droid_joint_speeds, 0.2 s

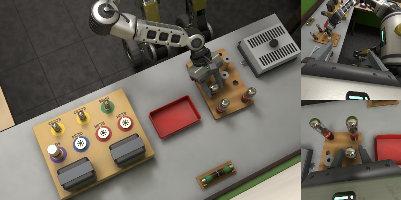R joints 92 41 -105 106 -133 53 67, 564 -123 867, 66 18 -73, 27 -96 0, 46. L joints 62 61 -3 131 -49 89 -6, 258 157 1147, 13 -80 -59, -99 -10 -8, 110. Torso joints 329. Base. Camera 857 -545 1989, -29 17 -94, 41 91 4

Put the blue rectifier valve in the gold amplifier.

[0.00, 0.00, 0.00, 0.00, 0.00, 0.00, 0.00, 1.00, 0.00, 0.00, 0.00, 0.00, 0.00, 0.00, 0.00, 0.00, 0.000, 0.000, 0.000, 0.00]
